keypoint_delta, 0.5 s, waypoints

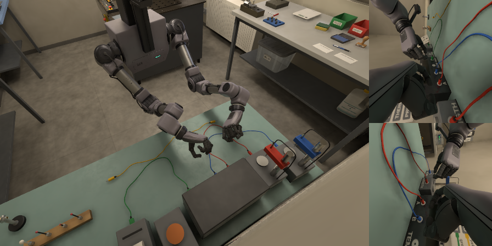R 54 719 375, 31 66 -69, 95 -16 27, 9, tips 15 29 108, 22 63 110, 5 43 74, -11 40 66, -27 38 59. L 207 717 452, 32 61 -72, 85 15 51, 9, tips 15 -29 108, 22 -63 109, 5 -43 74, -11 -40 66, -27 -37 59. Base. Camera 815, -4 78 62, 100 5 0

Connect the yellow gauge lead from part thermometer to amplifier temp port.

R499500500497501499505499501t499501500i500501500m500500499r500500500l500500500 L500500500503500502496499498t500500500i500500500m500500500r500500500l500500500 B396413460
